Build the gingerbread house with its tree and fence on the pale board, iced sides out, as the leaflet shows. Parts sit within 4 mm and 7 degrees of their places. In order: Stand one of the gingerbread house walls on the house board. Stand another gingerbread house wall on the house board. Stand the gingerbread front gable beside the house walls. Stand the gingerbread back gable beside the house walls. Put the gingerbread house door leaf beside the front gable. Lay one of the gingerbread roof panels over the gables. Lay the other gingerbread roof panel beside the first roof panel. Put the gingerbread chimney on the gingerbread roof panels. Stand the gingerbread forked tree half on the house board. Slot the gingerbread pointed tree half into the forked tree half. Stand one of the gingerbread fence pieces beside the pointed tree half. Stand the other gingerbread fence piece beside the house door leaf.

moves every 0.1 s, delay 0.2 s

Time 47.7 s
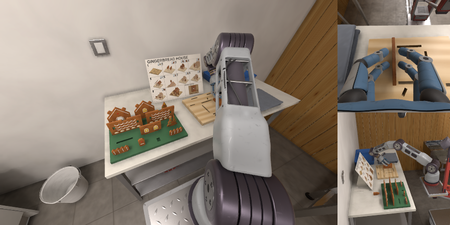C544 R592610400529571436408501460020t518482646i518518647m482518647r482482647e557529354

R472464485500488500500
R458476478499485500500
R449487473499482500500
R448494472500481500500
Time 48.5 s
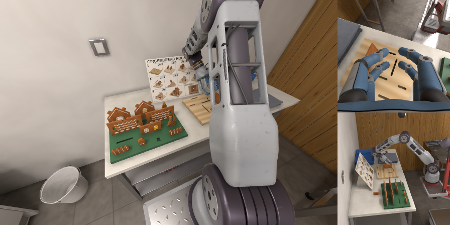C544 R564592385552571452431501428020t518482646i518518647m482518647r482482647e537500336

R451503474499480501500
R452503474500481500500
R452504474500481500500
R452504473500480500500
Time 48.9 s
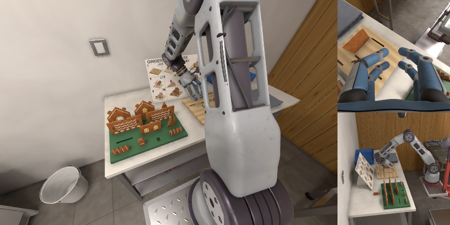C544 R544593375563571468454500411020t518482646i518518647m482518647r482482647e524491324

R452505473499480501500
R452505473499480501500
R451506473500480501500
R451505472500480500500
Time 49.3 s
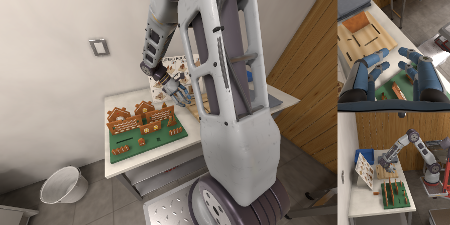C544 R525594365570570486481499402020t518482646i518518647m482518647r482482647e513486313

R450506472500481500500
R449507472499481500500
R450508472499483501500
R453508474499484501500
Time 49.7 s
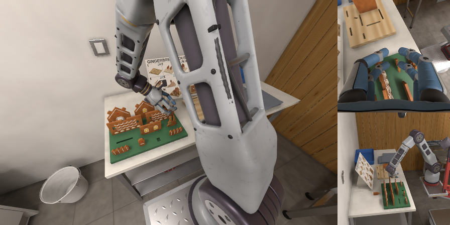C544 R505597355571570506509500400020t518482646i518518647m482518647r482482647e504483303

R459508477500487501500
R465509480500489500500
R472510484500492500500
R479510488499494500500
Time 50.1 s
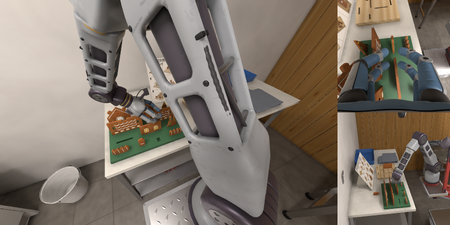C544 R486600345568571521530499405020t518482646i518518647m482518647r482482647e494484295

R489506494
R496502498
hold
hold
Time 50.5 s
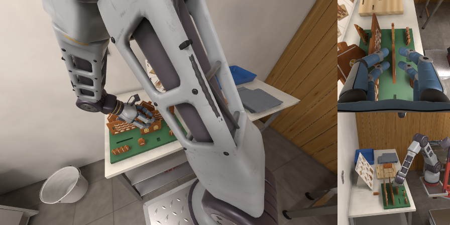C544 R479603341566570525537499407020t518482646i518518647m482518647r482482647e489486292

R500502500501500500500
R499504500
R499511500501499500500
R500516500
R500520500
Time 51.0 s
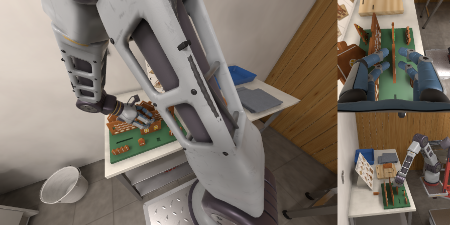C544 R479604341566570525536499407020t518482646i518518647m482518647r482482647e488486292

R500520500
R500520500
R500519500
R500515500
